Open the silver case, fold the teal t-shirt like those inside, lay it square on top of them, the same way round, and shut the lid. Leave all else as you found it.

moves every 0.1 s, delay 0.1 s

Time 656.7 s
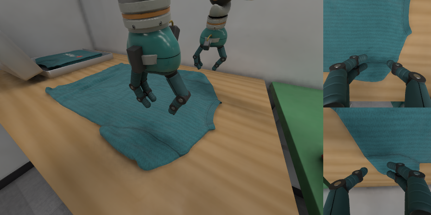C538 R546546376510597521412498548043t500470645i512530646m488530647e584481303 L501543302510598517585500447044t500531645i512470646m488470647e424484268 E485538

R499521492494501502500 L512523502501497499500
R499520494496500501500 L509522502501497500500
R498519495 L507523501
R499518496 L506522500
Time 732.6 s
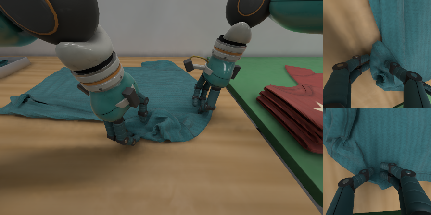C542 R528560317486599501502499600011t500485645i512514646m488513646e598500274 L485560294516597517540478589033t500525646i512476646m488476647e402500271 E500542

Rm500505502
L500501501
L500502500
Rm500505503
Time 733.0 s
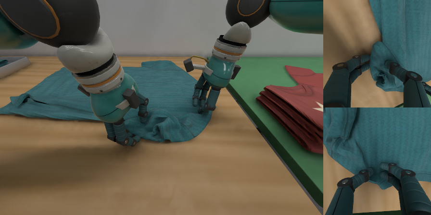C542 R528560317486599501502499600011t500485645i512514646m488513646e598500274 L485560294516597517540478589032t500525646i512476646m488476647e402501271 E500542

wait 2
Rm500506503 Lt500495500i500503501m500504500
Li500504501m500505500
L500501501t500494500m500505500
Lt500495500i500505500m500505500
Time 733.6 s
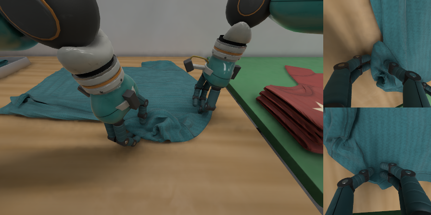C542 R528560317486599501502499600011t500485645i512514646m488513647e598500274 L485560294516597517540478589024t500521646i512480647m488480647e402501271 E500542

Lt500495500i500505500m500505500
L500501501t500495500i500505500m500505500
Rm500507502 Lt500495500i500505500m500505500
L500501501t500495500i500505500m500505500
